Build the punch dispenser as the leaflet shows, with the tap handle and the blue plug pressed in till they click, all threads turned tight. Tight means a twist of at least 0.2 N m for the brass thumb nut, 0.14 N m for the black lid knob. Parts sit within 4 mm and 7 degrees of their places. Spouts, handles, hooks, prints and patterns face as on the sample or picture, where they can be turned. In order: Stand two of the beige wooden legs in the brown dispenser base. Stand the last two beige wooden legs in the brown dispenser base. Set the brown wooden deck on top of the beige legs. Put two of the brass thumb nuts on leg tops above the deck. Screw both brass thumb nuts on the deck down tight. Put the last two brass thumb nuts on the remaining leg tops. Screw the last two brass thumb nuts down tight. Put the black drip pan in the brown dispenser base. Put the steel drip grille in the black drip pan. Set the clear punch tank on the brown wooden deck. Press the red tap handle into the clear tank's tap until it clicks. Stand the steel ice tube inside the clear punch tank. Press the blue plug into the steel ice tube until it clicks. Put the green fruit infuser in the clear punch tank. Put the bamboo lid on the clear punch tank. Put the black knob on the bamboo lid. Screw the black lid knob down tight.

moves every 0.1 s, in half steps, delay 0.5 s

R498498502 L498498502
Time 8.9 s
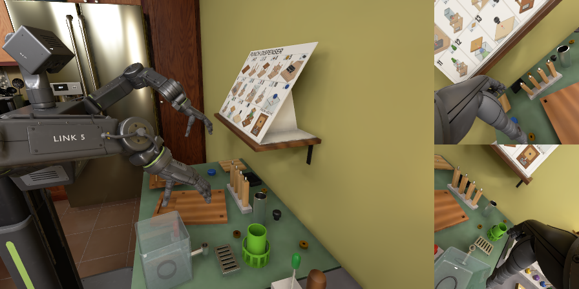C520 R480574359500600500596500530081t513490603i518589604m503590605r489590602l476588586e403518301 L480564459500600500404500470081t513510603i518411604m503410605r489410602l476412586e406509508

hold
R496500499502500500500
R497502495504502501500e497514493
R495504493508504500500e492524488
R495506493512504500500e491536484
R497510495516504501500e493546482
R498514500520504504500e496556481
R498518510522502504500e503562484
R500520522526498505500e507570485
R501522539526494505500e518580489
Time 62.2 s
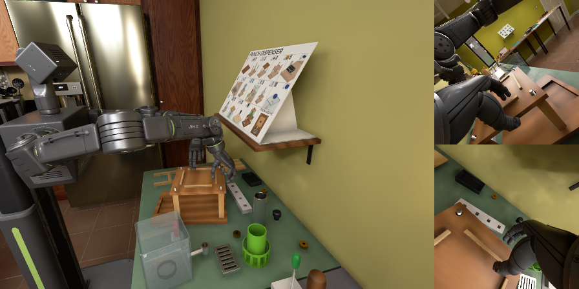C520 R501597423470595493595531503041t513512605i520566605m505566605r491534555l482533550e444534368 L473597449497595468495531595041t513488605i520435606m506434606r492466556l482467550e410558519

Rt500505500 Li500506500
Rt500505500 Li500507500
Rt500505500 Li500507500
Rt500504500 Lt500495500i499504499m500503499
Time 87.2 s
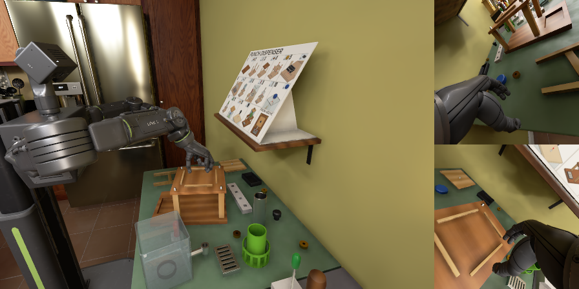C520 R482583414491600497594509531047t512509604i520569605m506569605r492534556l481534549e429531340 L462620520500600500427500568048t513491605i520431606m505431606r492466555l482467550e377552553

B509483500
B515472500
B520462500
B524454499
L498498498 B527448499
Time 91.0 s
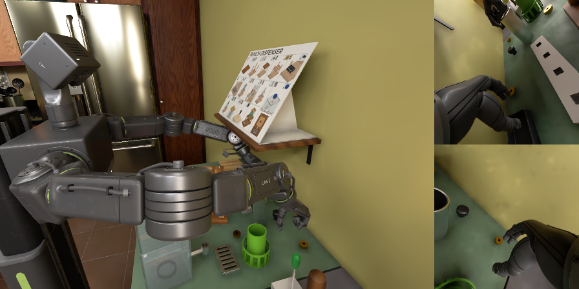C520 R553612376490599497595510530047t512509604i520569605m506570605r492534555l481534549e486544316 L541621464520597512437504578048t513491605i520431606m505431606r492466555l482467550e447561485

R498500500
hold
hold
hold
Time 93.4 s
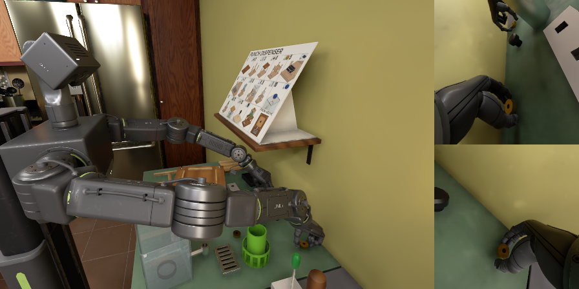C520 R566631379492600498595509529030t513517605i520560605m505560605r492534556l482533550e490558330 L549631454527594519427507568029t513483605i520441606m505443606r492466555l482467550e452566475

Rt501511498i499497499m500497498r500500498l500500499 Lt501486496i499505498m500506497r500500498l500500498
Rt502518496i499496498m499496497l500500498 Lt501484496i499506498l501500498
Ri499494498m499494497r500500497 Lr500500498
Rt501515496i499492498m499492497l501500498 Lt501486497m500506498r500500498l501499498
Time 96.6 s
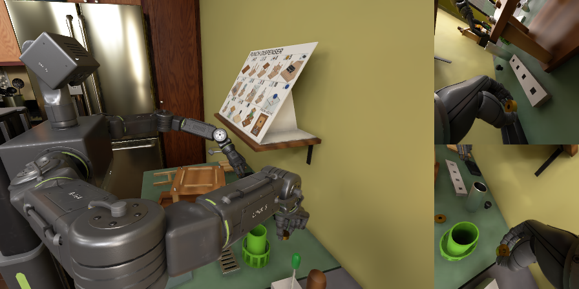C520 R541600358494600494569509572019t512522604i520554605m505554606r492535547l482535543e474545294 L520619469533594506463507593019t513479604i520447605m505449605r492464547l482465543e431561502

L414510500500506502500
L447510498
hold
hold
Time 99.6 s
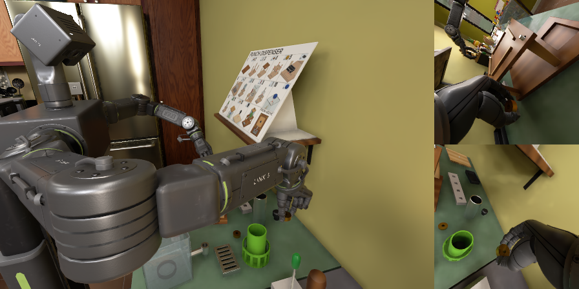C520 R541584358493600494568509573019t512522604i520554605m505554606r492535547l482535543e473531294 L485604471533595503471507595019t513479604i520447605m505449605r492464547l482465543e400544518

R498440500e504442503 L498440500e502442498
R498440500e503442505 L498440500e504442499
R498446500e503446505 L498446500e504448499
R498450500e504450503 L498450498e504450499
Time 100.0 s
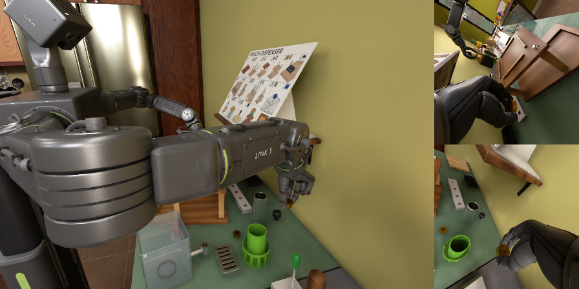C520 R541574358493600494568509573019t512522604i520554605m505554606r492535547l482535543e473521294 L485594471533595503471507595019t513479604i520447605m505449605r492464547l482465543e400534518

R498448500e504448503 L498448498e504450499
R498442500e502444502 L498442500e502444498
R496440499e502442502 L498440500e502442498
R496440499e502442502 L496440499e502442500
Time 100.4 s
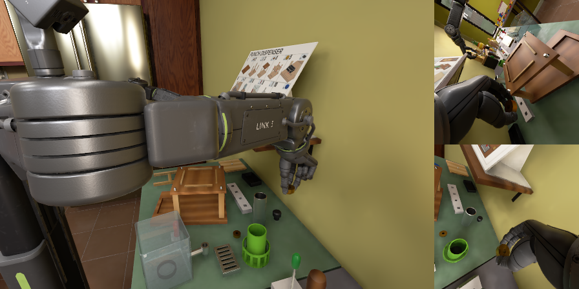C520 R541564358493600494568509573019t512522604i520554605m505554606r492535547l482535543e473512294 L485584471532595503471507595019t513479604i520447605m505449605r492464547l482465543e400524518

R496444499e502446502 L496442499e502446498
R498444500e504446503 L498444500e502446498
R498444500e503444505 L498444500e504444499
R498446500e503448505 L498448500e504448499
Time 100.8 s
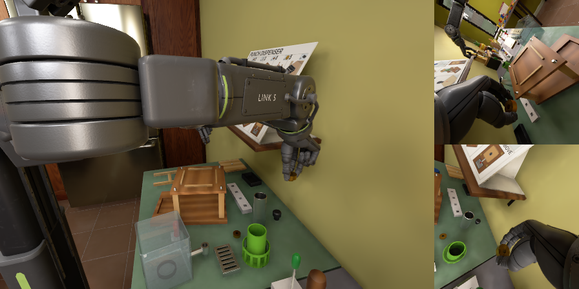C520 R541555358493600494568509573019t512522604i520554605m505554606r492535547l482535543e473503294 L485575471533595503471507595019t513479604i520447605m505449605r492464547l482465543e400516518

R498450500e504452503 L498452500e504452499
R496452499e504452503 L496452499e504452499
R496454499e504448503 L496454499e504450499
R496460499e504454503 L498460500e506456499
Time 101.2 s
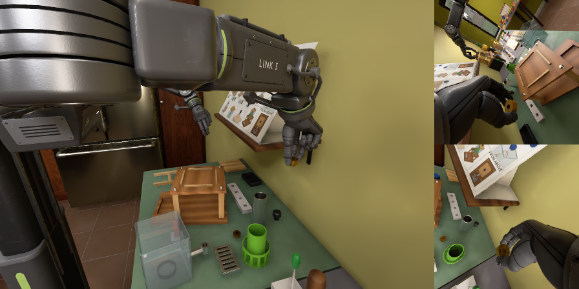C520 R541546358493600494568509573019t512522604i520554605m505554606r492535547l482535543e473493293 L485566471533595503471507595019t513479604i520447605m505449605r492464547l482465543e400506518

R498470500e503468505 L498470500e505468497
Re503482505
hold
hold
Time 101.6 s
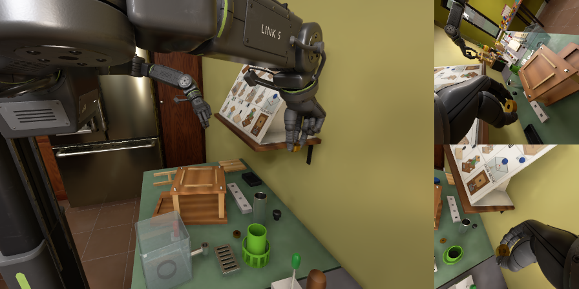C520 R541538358493600494568509573019t512522604i520554605m505554606r492535547l482535543e473485294 L485558471532595503471507595019t513479604i520447605m505449605r492464547l482465543e400498518

hold
R496496499
hold
hold
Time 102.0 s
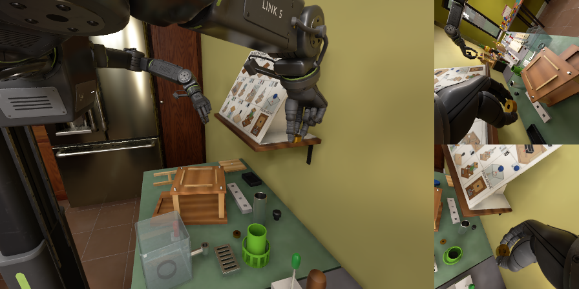C520 R541534358493600494568509573019t512522604i520554605m505554606r492535547l482535543e473479294 L485554471532595503471507595019t513479604i520447605m505449605r492464547l482465543e400492518

R477510512500494500500 L486504489500492500500
R456526526500488500500 L472512476500484500500
R429546543500480500500 L455534461500478500500
R408558556500476500500 L441552448500476500500
R396566564500472500500 L436570443500478500500
R394568567502470500500 L434580443498482500500
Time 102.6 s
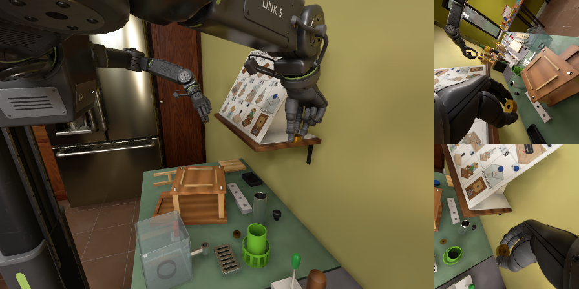C520 R541533358493600494568509573019t512522604i520554605m505554606r492535547l482535543e473478294 L485553471532595503471507595019t513479604i520447605m505449605r492464547l482465543e400491518

R391570569502470500500e515514517 L437588445498486498500
R391570569502470500500 L439590446498488498500
R391570569500470500500 L441590448498490498500
R392572567500470500500 L444588453498490500500
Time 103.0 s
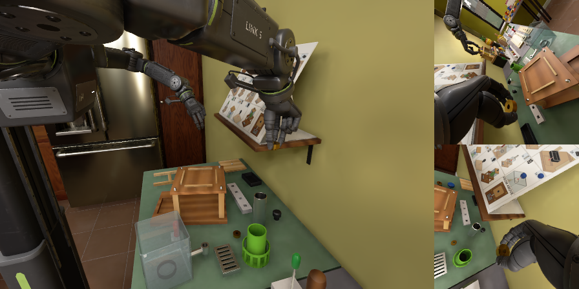C520 R530541365495600492559509580019t512522604i520554605m505554606r492535547l482535543e473480293 L478560465532595508459506591019t512479604i520447605m505449605r492464547l482465543e397491518

R390572567502470500500 L453576460500492500500
R392570567502470500500 L463558471500492498500
R392570567502470502500 L477534481
R392570567502470500500 L488516490
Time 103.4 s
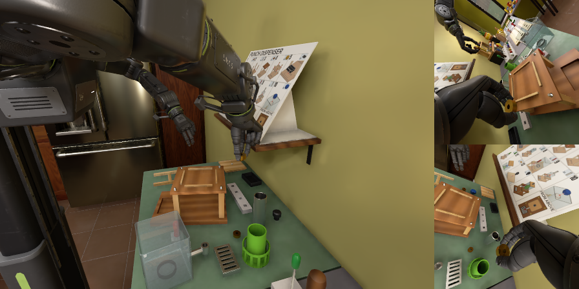C520 R512553377496600492545509589019t512522604i520554605m505554606r492535547l482535543e474483294 L468575456531595510452507587019t512479604i520447605m505449605r492464547l482465543e396499518

R391570569502470500500 L495504495500500500500
R392570567500470500500e526566578
R392570567500470500500e521570583
R394568563500472500500e515570584
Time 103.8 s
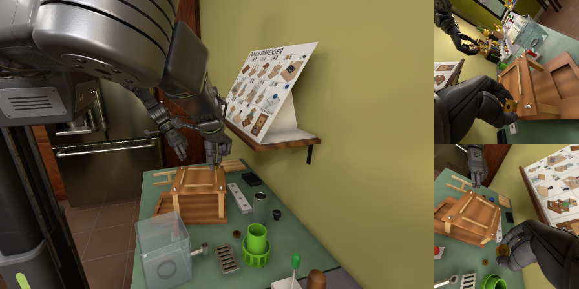C520 R495566388498600491529509595019t512522604i520554605m505554606r492535547l482535543e479488301 L460587450531594511447507585019t512479604i520447605m505449605r492464547l482465543e393511515

R408560556502476500500e508562577
R426546545502480500500e503550562
R454528526
hold
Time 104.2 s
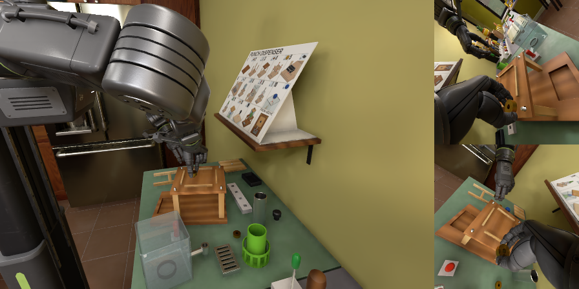C520 R477578400499600491512509599019t512522604i520554605m505554606r492535547l482535543e484498312 L460589449531594511447507584019t512479604i520447605m505449605r492464547l482465543e392514515

hold
hold
hold
R498498500
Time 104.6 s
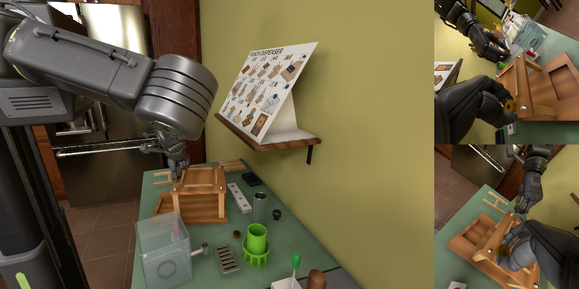C520 R463588409500600491498509600019t512522604i520554605m505554606r492535547l482535543e486509325 L460589449531594511447507584019t512479604i520447605m505449605r492464547l482465543e393513515

Re493514493 Lt502484495m500506498
Re478544475
Re462570462
Re449584456
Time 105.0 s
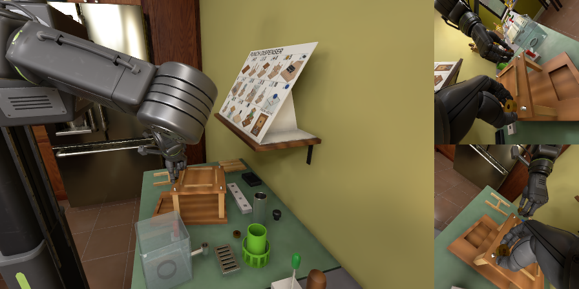C520 R461589410500600491497509600019t512522604i520554605m505554606r492535547l482535543e486511327 L460589449531594511447507584019t512479604i520447605m505449605r492464547l482465543e393513515

Re440588460
Re433590465
R498500498e428590474 L498500500
Re422588481
Re417586488
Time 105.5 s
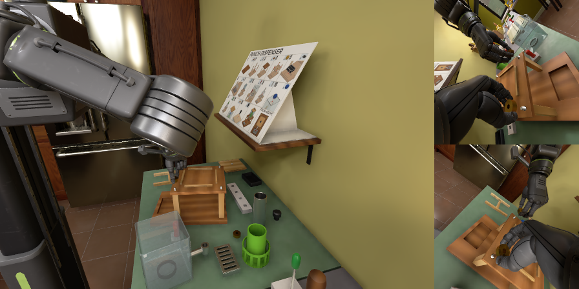C520 R461589410500600491497509600019t512522604i520554605m505554606r492535547l482535543e483517324 L460589449531594511447507584019t513479604i520447605m505448606r492464547l482465543e393513515

Re417580496
R499500496e439556501
Re465530502
L498498498
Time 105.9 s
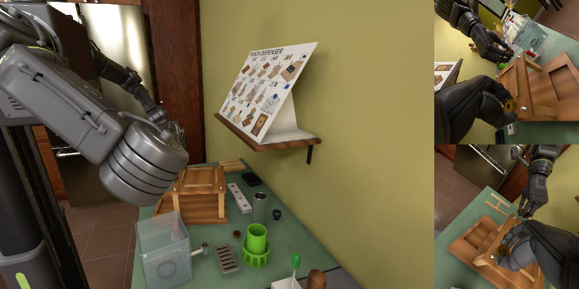C520 R461588410500600491497509600019t512522604i520554605m505554606r492535547l482535543e473532318 L460589449531594511447507584019t513479604i520447605m505448606r492464547l482465543e393513515

hold
hold
hold
Rt503515496r499501500
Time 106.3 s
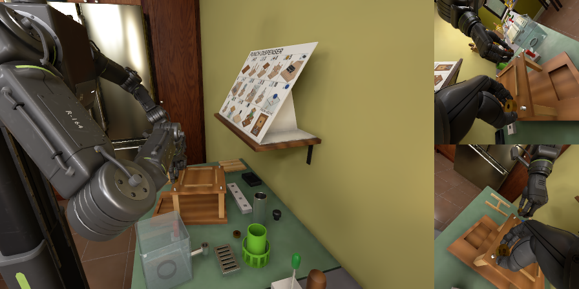C520 R461589410500600491497509600019t512522604i520554605m505554606r492535547l482535543e460545317 L460589449531594511447507584019t513479604i520447605m505448606r492464547l482465543e393514515

R498498500500498500500
hold
hold
hold
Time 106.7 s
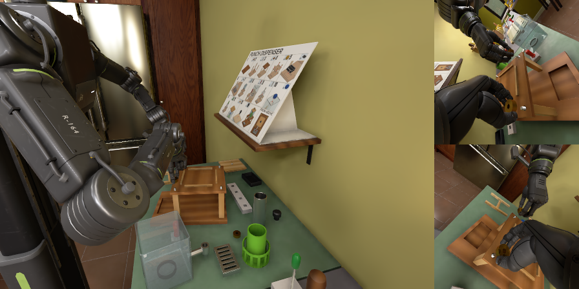C520 R461589410500600491497509600019t512522604i520554605m505554606r492535547l482535543e458546317 L460589449531594511447507584019t513479604i520447605m505448606r492464547l482465543e393513515

hold
Lt500485496i498509497m500507497
R499500496t500515496
hold
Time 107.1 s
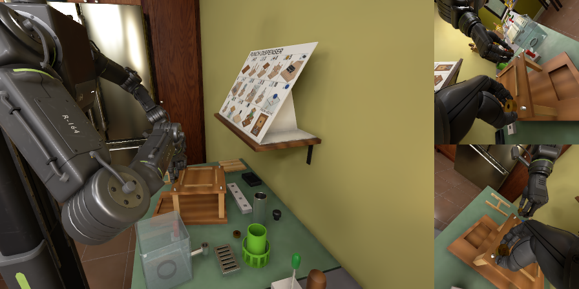C520 R461589410500600491496509600019t514522605i520554605m505554605r491536547l482535543e458546317 L460589449531594511447507584019t513479604i520447605m505448606r492464547l482465543e393514515

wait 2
R499508496502500500500 L500510498
R497518493504502501500 L501520496
R498526491504502503500 L503528496500500498500
R500528492504500503500 L502528498
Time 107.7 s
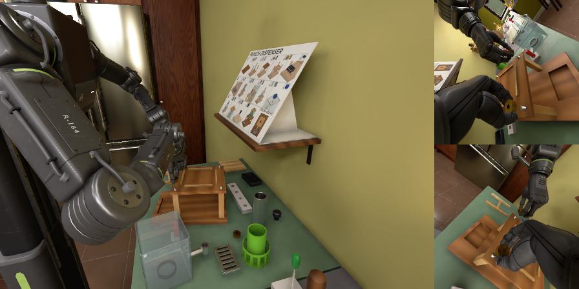C520 R461589410500600491496509600019t513522605i520554605m505554605r491536547l482535543e458546317 L460589449531594511447507584019t512479604i519447605m505448606r492464547l482465543e393514515

R499526494 L502526498
R499522496 L500522498
R498514498 L498514498
hold
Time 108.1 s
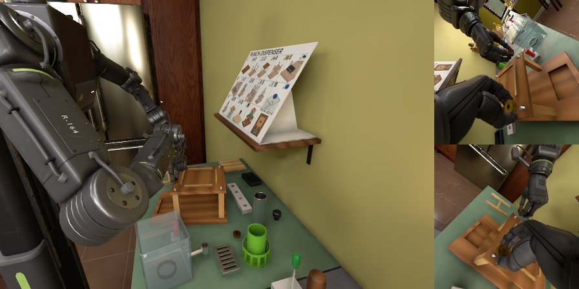C520 R461590410500600492496508600019t513522604i520554605m505554605r491536547l482535543e458546316 L460590449531594511447507584019t512479604i519447605m505448606r492464547l482465543e393514514

R498502498
hold
hold
R498500498t500508498i499496499m500496498 Lt501492499i500504499m500504499
